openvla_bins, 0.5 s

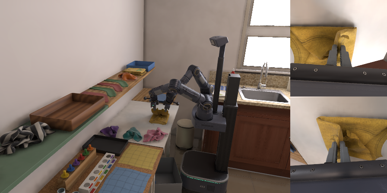R 205 137 2119, -16 68 71, -24 67 -70, 7. L 97 126 2143, 9 73 68, 24 -67 70, 7. Base. Camera 1670, 1 -94 -33

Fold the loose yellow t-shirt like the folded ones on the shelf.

118 177 105 149 129 122 14 117 177 105 149 130 123 13 128 128 128
